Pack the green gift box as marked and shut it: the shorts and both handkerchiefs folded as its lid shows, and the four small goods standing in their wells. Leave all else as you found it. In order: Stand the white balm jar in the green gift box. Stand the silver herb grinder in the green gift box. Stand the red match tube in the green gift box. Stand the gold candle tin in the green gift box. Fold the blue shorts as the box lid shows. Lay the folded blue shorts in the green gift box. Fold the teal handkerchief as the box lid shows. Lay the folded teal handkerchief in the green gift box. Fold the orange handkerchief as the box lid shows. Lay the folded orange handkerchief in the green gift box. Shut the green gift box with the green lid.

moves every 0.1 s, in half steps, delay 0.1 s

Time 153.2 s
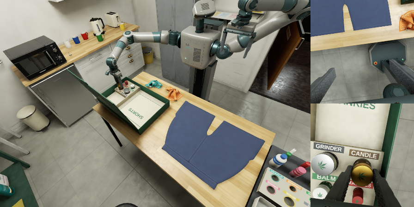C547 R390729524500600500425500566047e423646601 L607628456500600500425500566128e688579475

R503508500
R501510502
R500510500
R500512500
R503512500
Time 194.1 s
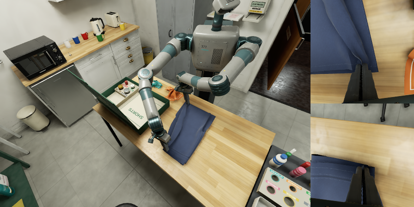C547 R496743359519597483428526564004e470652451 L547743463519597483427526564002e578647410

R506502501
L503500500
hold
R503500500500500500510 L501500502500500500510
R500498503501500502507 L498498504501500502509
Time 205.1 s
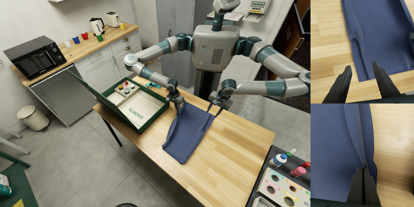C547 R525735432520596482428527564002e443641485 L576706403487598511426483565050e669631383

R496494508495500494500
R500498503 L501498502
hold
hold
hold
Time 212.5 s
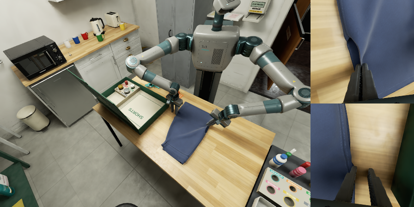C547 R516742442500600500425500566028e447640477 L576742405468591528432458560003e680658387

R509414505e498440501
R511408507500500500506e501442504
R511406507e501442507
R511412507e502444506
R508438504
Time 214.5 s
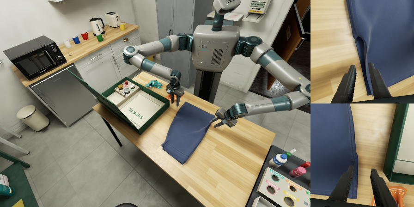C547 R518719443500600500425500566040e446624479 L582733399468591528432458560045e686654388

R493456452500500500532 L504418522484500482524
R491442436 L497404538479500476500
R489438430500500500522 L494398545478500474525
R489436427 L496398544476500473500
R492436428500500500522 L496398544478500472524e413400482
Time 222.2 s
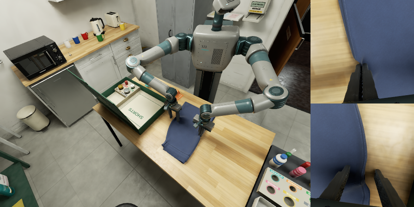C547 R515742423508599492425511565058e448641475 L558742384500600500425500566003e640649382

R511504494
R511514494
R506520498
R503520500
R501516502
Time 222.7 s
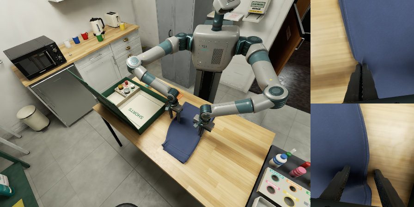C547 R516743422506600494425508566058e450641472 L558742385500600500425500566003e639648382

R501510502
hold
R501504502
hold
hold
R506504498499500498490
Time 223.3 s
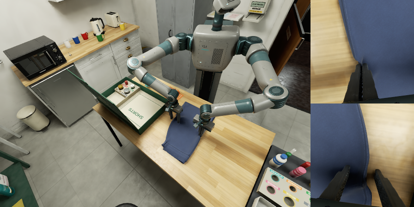C547 R516745422506600494425508566058e450641472 L558742385500600500425500566003e639648382

R511504494499500498480
R514504489498500497500
R514502489496500495490
R514502489495500494500
R512502493494500495490
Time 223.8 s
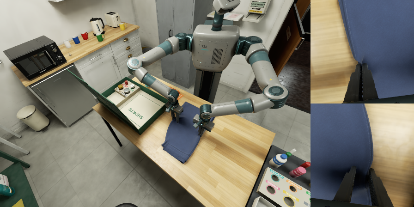C547 R518745420507599493425510565029e451642471 L558742385500600500425500566003e639648382

R512502493494500495490
R511502494495500494492
R511502494496502495500
R509502495498502497496
R511502494
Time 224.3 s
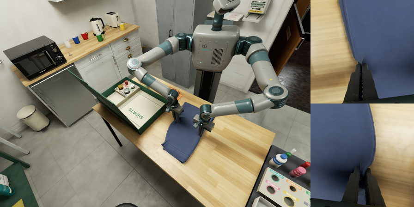C547 R520745418512599489426516565009e450644473 L558742385500600500425500566003e639648382

R509502495
hold
R504502499
hold
hold
hold
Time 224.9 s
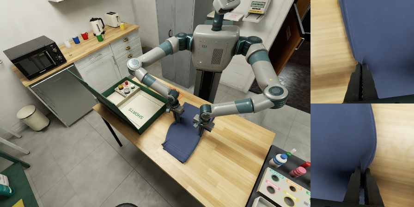C547 R521745418512599489426517565009e450644472 L558742385500600500425500566003e639648382

hold
hold
hold
R503502500
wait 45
R503488500504500505500 L503490500
R503474500507500509500 L504478499
R504462499511498514500 L504470499
R504456499511498514500 L504466502
R503456500513500513500 L504466502
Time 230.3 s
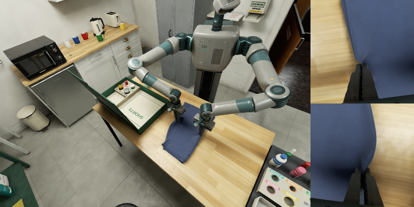C547 R521739417506600494425508566008e454639467 L559738384500600500425500566003e640646382

R501458502513500513495 L501468502
R500472503 L501478502
R502486503505500506500 L501488502
hold
R501498502
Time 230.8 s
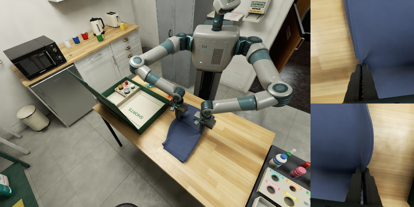C547 R521734417500600500425500566005e457635463 L559734384500600500425500566003e641644382

hold
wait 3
R501470502e500476500 L501472502
R501444502 L501444502
R501424502 L501422502
R502422506 L504420502
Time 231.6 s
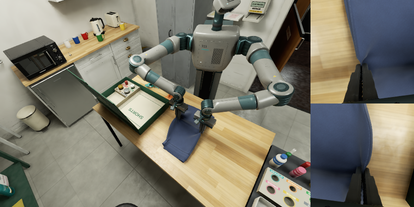C547 R521728417499600500425500566005e457629463 L559728384500600500425500566003e642639381

R501420504 L504420502
R500420503 L503422500
R501422502 L501422502
R501420502e501452512 L501422502
R501420502e503452510 L501420502e501456504
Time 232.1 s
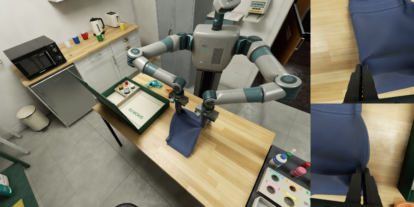C547 R521712417499600500425500566005e456621466 L559713384500600500425500566003e643631381

R502420503e503456513 L502420503e500452503
R501420502e503458510 L501418502
R501422502e503460510 L501422502
R501422502e503462510 L501422502
R502422503e504458512 L504422502
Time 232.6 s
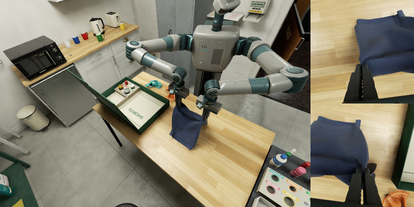C547 R521695417499600500425500566005e456610469 L559695384500600500425500566003e644620382

R501422504 L503420500
R501420502 L504422502500498500500
R503428500501496502500 L509428508500494500500
R506436498501490502500 L517436512500490500500
R508442497501486502500 L521440514500486500500
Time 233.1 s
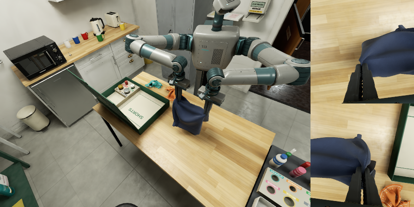C547 R521678417499600500425500566005e457601472 L559678385500600500424500565003e645611384

R508442497500484500500 L524444514500486500500
R506442495500484500500 L524444514500486500500
R508444497500484500500e512478499 L523444517499486498500
R514446495500482500500e518474494 L532444521499482498500
R521446494500480500500 L538446523500480500500
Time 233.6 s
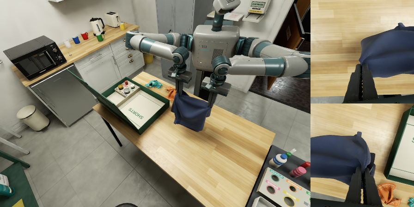C547 R523664416500600500417500555005e460595472 L564664388500600499417500555003e650602386

R525446493500478500500 L544446524502478499500
R528448491501478502500 L547448525502478499500e537466515
R527448492501478502500 L545446526502478499500
R525450493500480500500 L542450525500478500500
R518464497498486501500 L529464518
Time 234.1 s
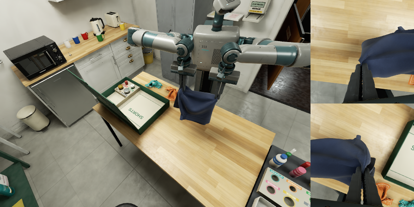C547 R527654413499600500409499542005e464591470 L573654392500600500409500542003e658596389

hold
hold
hold
hold
hold
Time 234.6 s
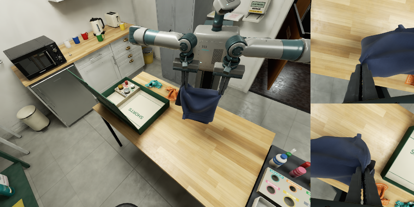C547 R530649413499600500407499537005e466589469 L576649394500600500407500536003e661593391

hold
hold
hold
B500499499
B499494495
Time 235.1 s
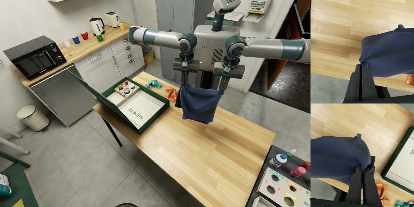C547 R530649413499600500407499537005e466589469 L576649394500600500407500536003e661593391

B497483488
B495471480
B493459472
B491450464
B489444459
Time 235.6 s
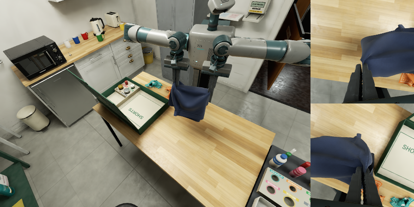C547 R514649423498600500409499542005e453589483 L560650402499600500409499542003e642593394

B488440457
B488438456
B488438455
B489441457
B490447461
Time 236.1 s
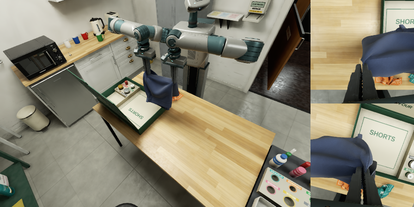C547 R470649458499600500417499556005e420589527 L511649430500600500417500556003e593593408

B492455467
B493464474
B496475482
B498488491
hold
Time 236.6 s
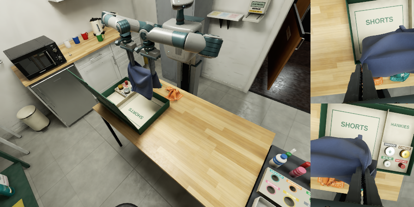C547 R442649488499600499424500566005e402589561 L480649455500600499424500566003e559593423

hold
hold
hold
L497496510499500498500
hold
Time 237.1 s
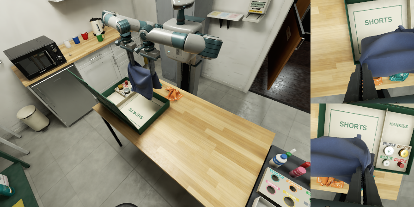C547 R443649487499600500425499566005e402589562 L481649454500600500424500566003e559593423

hold
hold
hold
hold
hold
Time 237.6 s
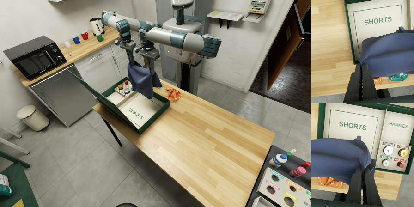C547 R443649487499600500425499566005e402589562 L481649455500600500424500565003e558593423

hold
hold
hold
hold
hold
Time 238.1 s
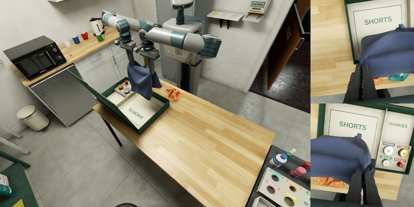C547 R443649488499600500425499566005e402589562 L481649455500600500424500565003e558593423

hold
hold
hold
hold
hold
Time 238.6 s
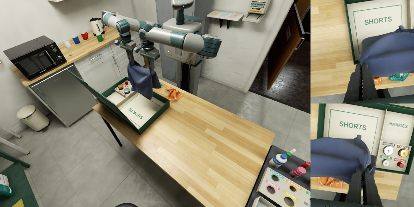C547 R443649488499600500425499566005e402589562 L481649455500600500424500565003e558593423

hold
hold
hold
hold
hold
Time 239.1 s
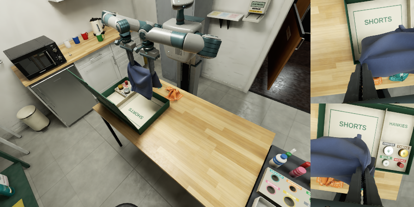C547 R443649488499600500425499566005e402589562 L481649455500600500424500565003e558593423

hold
hold
hold
hold
hold
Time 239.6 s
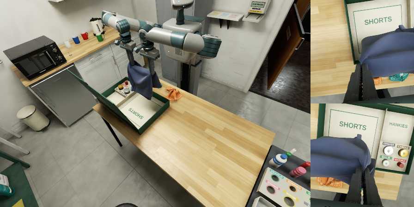C547 R443649488499600500425499566005e402589562 L481649455500600500424500565003e558593423

hold
hold
hold
hold
hold
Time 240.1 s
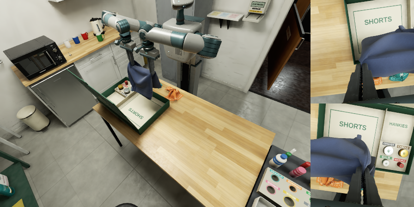C547 R443649488499600500425499566005e402589562 L481649455500600500424500565003e558593423

hold
hold
hold
hold
hold
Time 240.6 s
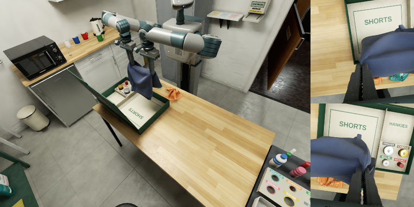C547 R443649488499600500425499566005e402589562 L481649455500600500424500565003e558593423

hold
hold
hold
hold
hold
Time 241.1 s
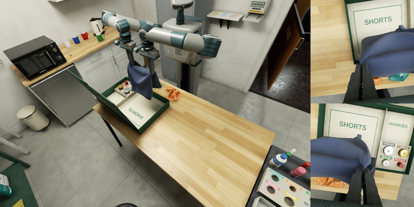C547 R443649488499600500425499566005e402589562 L481649455500600500424500565003e558593423

hold
hold
hold
R495502494491498502500 L495502494497502510500
R489508486480494503500 L489508486496506521500
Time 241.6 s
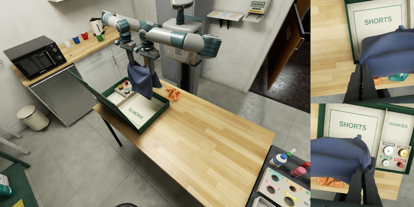C547 R443649487499600500424499566005e402589562 L481650455500600500424500565003e559593422

R483512481471492502500 L484512479494508528500
R483512481468492502500 L483512478493508531500
R481510479468494502500 L481510479493508531500
R481508479468494502500 L481508479493508531500
R481508479468492502500 L481510479495508529500
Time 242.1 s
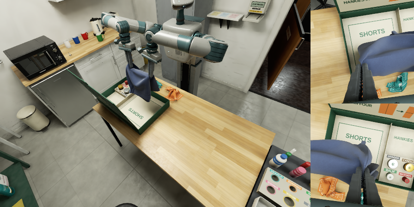C547 R439652483498598480421510561005e397594569 L477652450481598496429489570003e567598419

R483510481470492500500 L483510478495508529500
R483510481471492502500 L484508479493508531500
R483508481470492503500 L484508479493508531500
R483506481468492502500 L483508481493508531500
R483506481468492502500e480540546 L483508481495508529500
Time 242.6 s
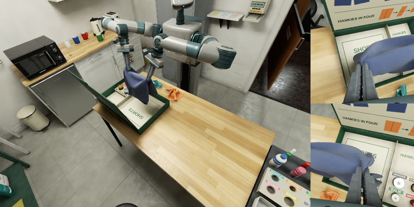C547 R434655477498590456417523551005e391604581 L472655445456590493439476575003e579608415

R483508481468492502500 L483508481493508531500
R484508482468492502500 L484506479493508531500e547542492
R484508482468494502500 L484506479493508531500e545544493
R484506482468494502500 L485506481493508531500e548546493
R483506481468492502500 L485506481493508531500
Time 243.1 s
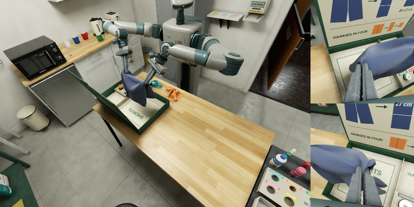C547 R430657473500578438414532540005e388611589 L468657440438578493449467580003e588616413

R483506481470492500500 L484506479494508532500
R484506482470492500500 L484506479496508531500
R485504484471492502500 L487506483495506529500
R490502490478494502500 L491502489496504521500
R496498498488498501500
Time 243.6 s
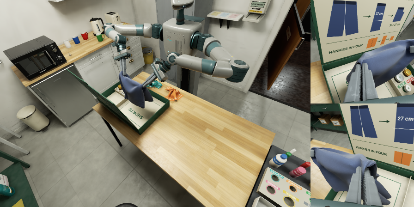C547 R426659468504562422412539527005e385623597 L464659435422562494463460584003e597627412

hold
hold
hold
hold
R501498502
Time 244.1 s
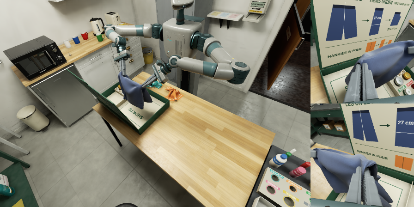C547 R425659468504558419412540524005e385625599 L464659434419558494465459584003e599629412

hold
hold
hold
hold
hold
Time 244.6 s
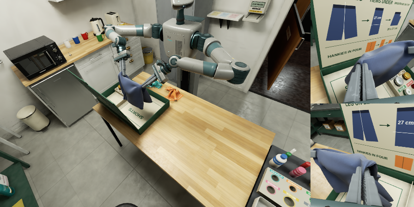C547 R425659468504558419412540524005e385625599 L464659434419558494465459584003e599629412

hold
hold
hold
hold
hold
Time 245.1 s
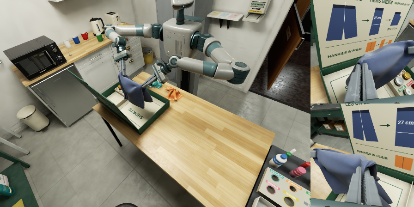C547 R425659468504558419412540524005e385625599 L464659434419558494465459584003e599629412

hold
hold
hold
hold
hold
